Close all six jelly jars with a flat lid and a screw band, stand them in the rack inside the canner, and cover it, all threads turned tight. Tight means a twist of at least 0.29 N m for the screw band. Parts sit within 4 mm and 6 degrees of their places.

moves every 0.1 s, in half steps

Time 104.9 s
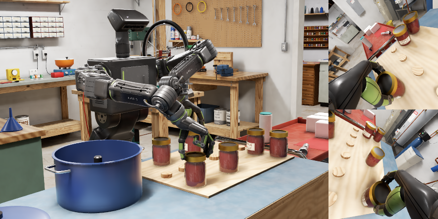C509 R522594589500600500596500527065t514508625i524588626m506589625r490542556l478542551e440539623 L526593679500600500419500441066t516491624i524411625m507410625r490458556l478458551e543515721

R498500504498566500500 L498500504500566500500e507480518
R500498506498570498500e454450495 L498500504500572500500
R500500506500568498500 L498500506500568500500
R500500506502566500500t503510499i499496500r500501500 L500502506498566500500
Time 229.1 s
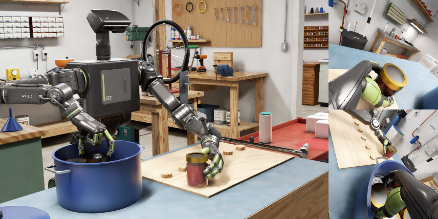C509 R440590595500600500599500488079t515500624i524594625m506594626r490541559l478540554e345542621 L525607589434544439432500573066t515495625i524414626m507413626r490460566l479461559e519585710

R513436513500488500500t500501500r500499504 L498492506t503459492i498516498m499516496l501500497
R530432524500472500500t500501500l500500503 L499484510500504500500t503459492i499518498m499518496r500500497
R551444540500452500500r500500502l500500502 L498472522498514500500t504458490i499522497m500522495r500500497l501500497
R570462555500434500500r500500502l500500502e573462451 L493460539498524500500i499523497m500523495r500500497e508500505
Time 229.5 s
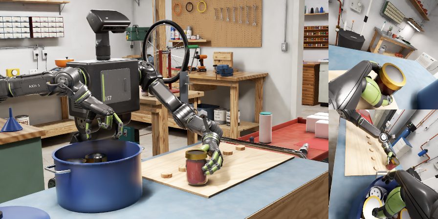C509 R449578601500600500599500516078t515500624i524593625m506593626r490540563l478540558e351539616 L524604592430544444437500578064t513492624i524414625m506412625r490460562l479461556e520585711

R585484568500420502500r500500502l501499502e598456443 L485458565500540500500r500500497l500500498e530494526
R596500575500410500500r500500502e624462441 L476460588498554500500r500500497l500500498e542490531
R600512579500406500500r500500502e645476449 L474472606498564502500e534490526
R600514579500404500500e661486460 L468478615498570502500r500499497l500499498
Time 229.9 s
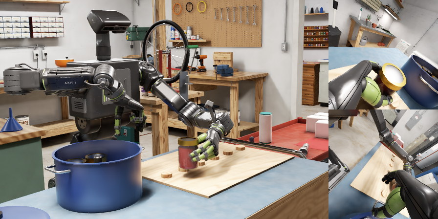C509 R470578617499600500566501575077t515500624i524593625m506593626r490540566l479539559e377531604 L518598613413544477474500597064t513492624i524414625m506412625r491460559l479461553e527585718

R600516579500404500500e677494477 L467494617498572500500t506459491i498522498
R600516579500404500500e682504499 L464508613500572500500
R602514579500404498500e690510522 L467520601500566502500t506460492i498521498m500521496r499499499l500499499
R600514579500406498500e686516546 L472528586500556502500
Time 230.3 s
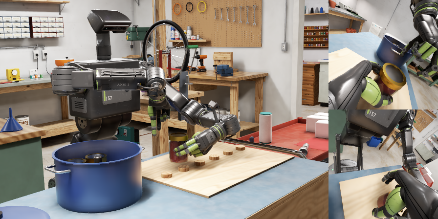C509 R492582634500600500498500600077t515500624i524593625m506593626r490540566l479539559e417531603 L511602637413544522524500597064t514492624i523414625m506413625r490459557l479460552e529582719

R590512572498416500500e667514566 L479528562500542500500
R573512561498430500500e640512574 L485526541500528500500r500498499l500499499
R552506546500448498500e597508563 L490516523500514500500
R530502530500468498500 L493508509500504500500
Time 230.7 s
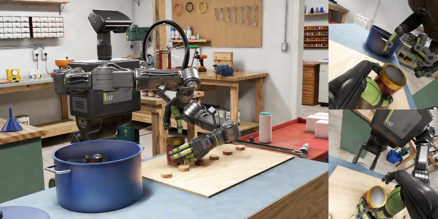C509 R507584646500600500452500588077t515500624i524593625m506593626r490540566l479539559e447533618 L509607645417544536540500592064t514492624i523414625m506413625r490457556l478459551e528582717

R513500513498486498500 L494502500
R502500502498496500500
hold
hold
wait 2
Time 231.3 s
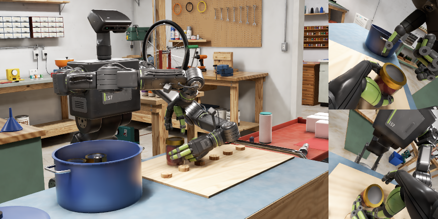C509 R508585646500600500449500586077t515500624i524593625m506593626r490540566l479539559e451533621 L509607645418544536541500591064t515492624i524414625m506413625r490457556l478458551e527582716

R496500500
R494500498
R496498498
hold
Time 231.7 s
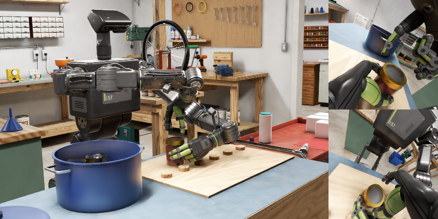C509 R508585646500600500449500586077t515500624i524593625m506593626r490540566l479539559e451534620 L509607645418544536540500591064t516492624i524414625m506413625r490457556l478458551e527582716

hold
R496506502t500496500i500504500m500505500 Lt503459491
R494514502
R494524500500500498500
R494528500
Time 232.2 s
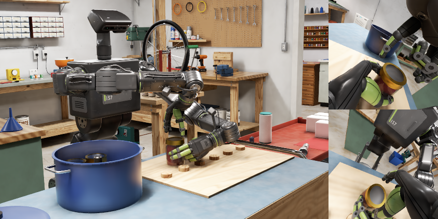C509 R507588646500600500449500586085t515497624i524597625m506597626r490540566l479539559e450535620 L509607645418544536540500591064t515492624i524414625m506413625r490457556l478458551e527582716

R494530500
R496526502502500500500
R498516502
R498506502
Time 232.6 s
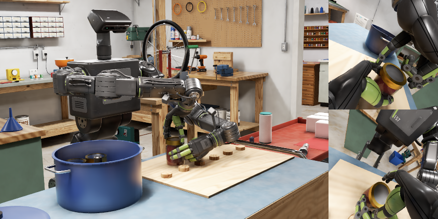C509 R507594646500600500449500586086t515496624i524597625m506598626r490540566l479539559e450539619 L509607645418544536540500591064t515492624i524414625m506413625r490457556l478458551e527582716

R498502502
hold
hold
Lt502459491
Rt500507500i500494500m500495500
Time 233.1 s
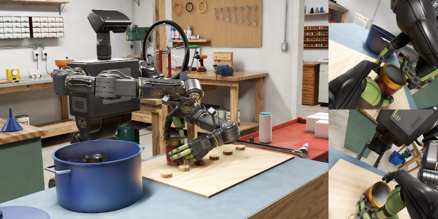C509 R507595646500600500449500586086t515496624i524597625m506598626r490540566l479539559e450539619 L509607645418544536540500591064t515492624i524414625m506413625r490457556l478458551e527582716

Rt500513500i500488500m500489500
Rt500513500i500488500m500489500
Rt500512500i500488500m500488500
Rt500504500i500499500m500500499
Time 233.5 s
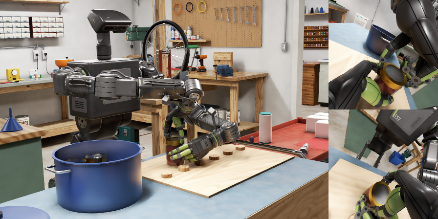C509 R507595646500600500449500586066t515505624i524586625m506587626r490540566l479539559e450539619 L509607645418544536540500591064t515492624i524414625m506413625r490457556l478458551e527582716

Rt501513500i499495500m500497499r500500498l500501498
Rt501523499i499491500m500494499r500500497l501500497
Rt501525498i499489500m500491499
Rt502526497i499487499m500489498r500500497l501500498
Rr500500497l500500498
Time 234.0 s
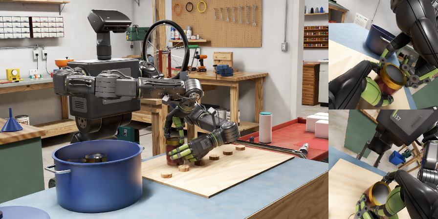C509 R507595646501600500449500586064t515507624i524586625m506587625r490540562l479539556e450539619 L509607645418544536540500591064t515492624i524414625m506413625r490457556l478458551e527582716

R496498502500502500500l500500498
R496498502500512500500m500490499r500500497l500500498e496494496 L498498504500498500500
R496498502500528500500 L498498504500494500500t501460491i499521497
R496498502500550500500r500501497l500501498 L498496504500486500500
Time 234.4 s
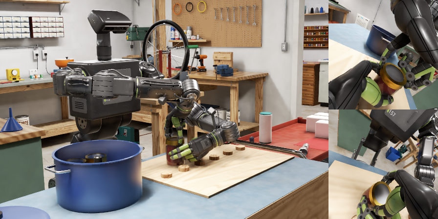C509 R507595646500600500462500593064t514507624i524586625m505587625r490540559l479539554e448538618 L509607645417543534538500593064t515493624i524414625m507413625r490457556l478458551e528584718

R496498502500572500500 L498498504500480500500
R496498504500592498500e424492453 L498498506500476500500
R498500504502604498500m501489499r499501498l500501499 L498498506500474500500
R498500502502606498500e421470466 L498498506498474500500t502460492i498519498m499520496
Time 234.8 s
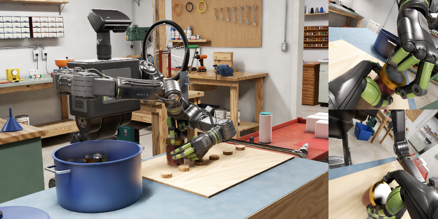C509 R507595646500600500532500595063t514508624i524586625m505587625r490541557l478541552e432537608 L509607645412544518520500598064t514493624i524415625m507413625r490457556l478458551e529589729

R498498502502602500500 L496500506498474500500
R498498504502590500500r500502499l500501499e455438493 L496500506500478500500
R498498502500574498500 L496500504500482502500t503461492m499519496
R500498502500566498500e495416520 L496500502498482502500
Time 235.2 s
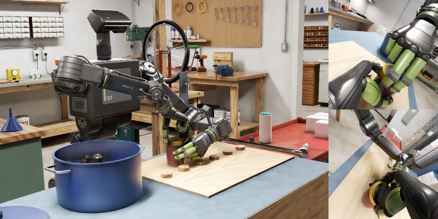C509 R507595647500600500582500557063t514508624i524586625m506587625r490543556l478542551e422524606 L509607645410544504505500600064t514493624i524415625m506413625r490457556l478458551e530594738

R500498502500558498500 L496500502498484500500
R500498504500548500500 L494498502500488500500
R498498504500540500500 L494498502500490500500
R498498502500538500500t504524497e525446538 L496500502500490500500
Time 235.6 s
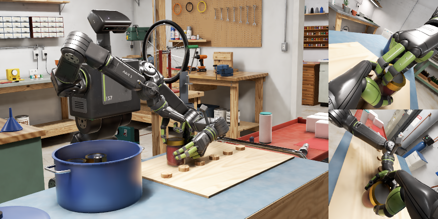C509 R507595647500600500597500525063t514508624i524586625m506587625r490543556l478542551e425505615 L509607645410544496495500600064t514493624i524415625m506413625r490457556l478458551e529597743

R498498502500536500500e511486511 L496500502498490500500
R500498502500538498500e499520488 L496500502500490500500
R500498502500552500500e498552472 L496500502500488500500
R502498502500574500500e512560475 L496500504500482500500
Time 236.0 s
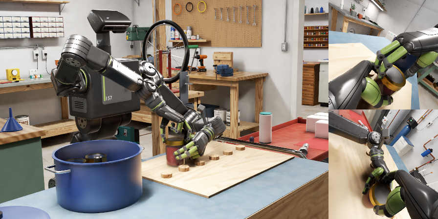C509 R507595647499600501599501490063t514508624i524586625m506587625r490543556l478542551e426508613 L509607645411544488487500599064t514493624i524415625m506413625r490457556l478458551e528598747

R502498502500592498500 L496500504500476500500
R502498502498602498500 L496500506500474500500
R502496504498606500500e584502546 L494498506500474500500
R502496502500604500500 L494498506500478500500
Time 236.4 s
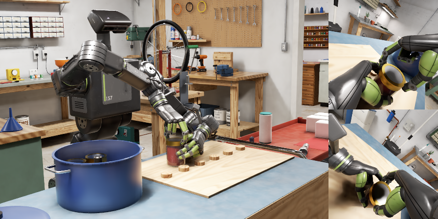C509 R508596647500600501564500423063t515508624i524586625m506587625r490543556l478542551e438513617 L509607646415544471468500595064t514493624i524415625m506413625r490457556l478458551e527601755

R502496500500600500500e576506553 L492498505498482500500
R500496498500590500500t504524497i497487499 L494500502500486500500
R500496500500580500500 L494498500500490500500t504460492i499520498m500520496
R498496500500568502500
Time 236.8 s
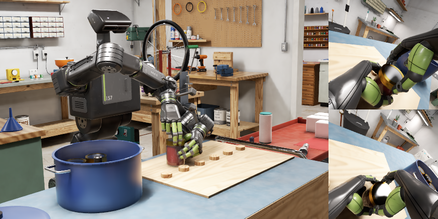C509 R508596646501600500505500400064t515508624i524586625m505587625r490543556l478542551e451515627 L509607646418543463459500591064t515493624i524415625m506413625r490457556l478458551e526602760

R498496500500560502500e532514528
R500496500500556500500
R498496500500554500500 L496498500
R498496500500550500500t510524498e518538505
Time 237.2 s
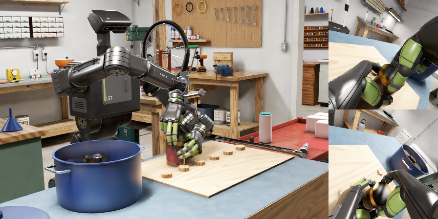C509 R508596646500600499465500406063t507508624i524586625m507588626r490543556l478542551e457518632 L509607646417543464460500592064t514492624i524414625m506413625r490457556l478458551e526602759

R498496500502542500500t514524498
R498496498502530500500t517524498m499488498e508528499 Lt504459491i498521497m499522495
R498496500500520500500t519525498
R498496500502514500500
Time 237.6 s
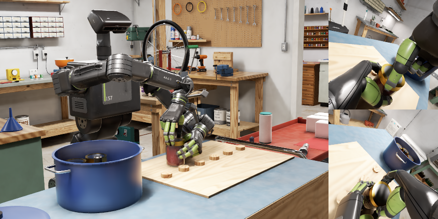C509 R508596646500600499450500414063t511508624i524585625m508588625r490543556l478542551e459524632 L509607646417543465461500592064t512492624i524414625m506412626r490457556l478458551e526602759

R498496500502508500500t521525497m498488498 Lt507459491i498522497
Rt511525497i497488500
hold
Rt506516499i498492500m499492499 L498502500t504472496i498514499m499515497
Rt501504500i500498500m500498500 Lt501493500i499503500m500504500
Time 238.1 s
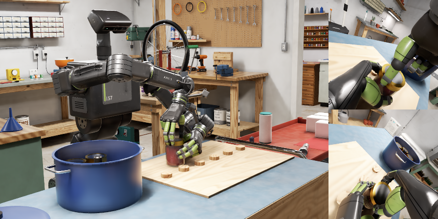C509 R508596646500600500449500414064t516508624i524586625m507588625r490543556l478542551e459524632 L508607646417543465461500592064t513493624i524414625m507412626r490457556l478458551e526602759

R496498500500498500500t500498500i500501500m500501500 Lt499501500i500498500m500498500
R496498500500484500500t500496500i500503500m500503500 Lt499503500i500496500m500496500
R496498502500478500500t500492500i499507500m500506500r500499501l500500501 Lt499508500i500494500m500493500r500500501l500500501
R496498500500486500500t499486499i499514499m500515499r500498504l501498503 Lt501517499i499482499m499481499r500500503l500501504
